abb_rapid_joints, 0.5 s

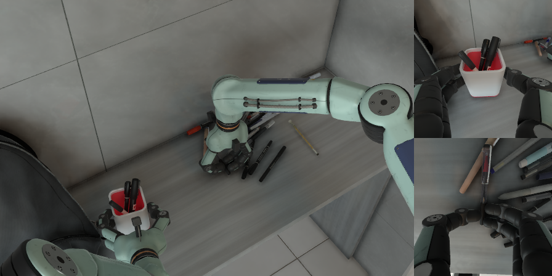R joints 21 72 47 67 135 -85 -26, 728 -182 5, -1 2 -100, -6 -100 -2, 4, tips 0 -14 158, 15 12 160, -15 11 160. L joints 11 54 11 126 16 -73 78, 692 121 72, 89 -22 -41, -24 -97 0, 77, tips 0 51 176, 15 -49 178, -15 -49 178. Torso joints 470. Camera 61 307 1105, 54 -35 -76, -54 -84 0
T_ROB_R: MoveAbsJ [20.6,72.2,46.6,67.2,135.4,-84.9,-25.7], vmax, fine, tool0;
T_ROB_R: g_MoveTo 3.6;
T_ROB_R: Set_thumb [0.0,-14.3,158.1];
T_ROB_R: Set_index [15.2,12.3,160.1];
T_ROB_R: Set_middle [-15.2,11.3,159.9];
T_ROB_L: MoveAbsJ [11.3,54.5,11.2,126.3,16.0,-72.6,78.0], vmax, fine, tool0;
T_ROB_L: g_MoveTo 77.2;
T_ROB_L: Set_thumb [0.0,50.7,176.4];
T_ROB_L: Set_index [15.2,-49.0,178.1];
T_ROB_L: Set_middle [-15.2,-49.0,178.1];
Set_torso [469.5];

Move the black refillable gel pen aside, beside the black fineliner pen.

T_ROB_R: MoveAbsJ [20.6,72.5,46.5,67.1,135.2,-84.7,-25.9], vmax, fine, tool0;
T_ROB_R: g_MoveTo 16.4;
T_ROB_R: Set_thumb [0.0,-20.4,157.9];
T_ROB_R: Set_index [15.2,18.2,160.1];
T_ROB_R: Set_middle [-15.2,17.3,159.8];
T_ROB_L: MoveAbsJ [11.3,54.4,11.3,126.3,15.9,-72.6,78.0], vmax, fine, tool0;
T_ROB_L: g_MoveTo 62.7;
T_ROB_L: Set_thumb [0.0,35.2,174.6];
T_ROB_L: Set_index [15.2,-37.0,177.1];
T_ROB_L: Set_middle [-15.2,-37.1,177.1];
